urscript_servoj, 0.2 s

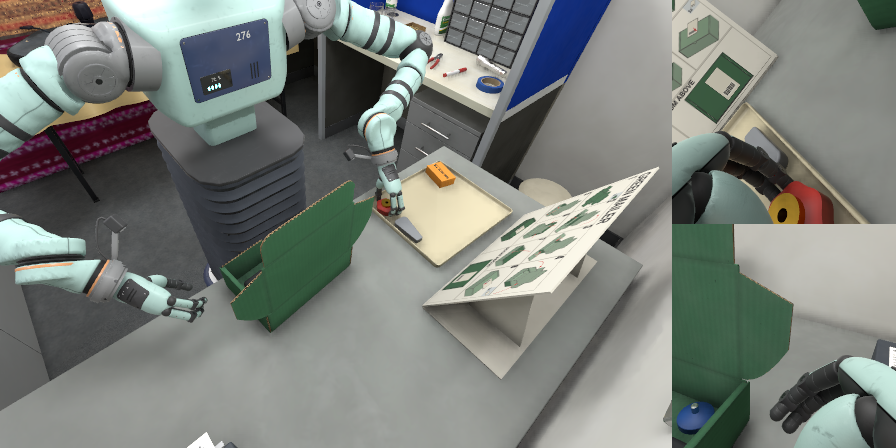R joints -4 73 -5 118 105 -44 34, 394 -292 946, -6 64 -77, 100 10 0, 30, tips 13 18 104, 18 60 105, 3 61 105. L joints 38 67 -66 128 39 -72 94, 392 213 840, 0 0 -100, -99 17 0, 46, tips 13 -8 105, 17 -66 105, 3 -66 106. Torso joints 282. Base. Camera 771 -311 1484, -48 45 -75, 65 76 3
servoj([-0.0691, 1.2760, -0.0946, 2.0596, 1.8260, -0.7629, 0.5884]) # right
rq_move(160) # right
set_thumb([0.013, 0.018, 0.104]) # right
set_index([0.018, 0.060, 0.105]) # right
set_middle([0.003, 0.061, 0.105]) # right
servoj([0.6630, 1.1714, -1.1469, 2.2296, 0.6881, -1.2650, 1.6342]) # left
rq_move(110) # left
set_thumb([0.013, -0.008, 0.105]) # left
set_index([0.017, -0.066, 0.105]) # left
set_middle([0.003, -0.066, 0.106]) # left
set_torso([0.282])
set_base([0.000, 0.000, 0.0000])

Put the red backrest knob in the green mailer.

rq_move(166) # left
set_thumb([0.013, -0.022, 0.103]) # left
set_index([0.017, -0.058, 0.104]) # left
set_middle([0.004, -0.060, 0.104]) # left
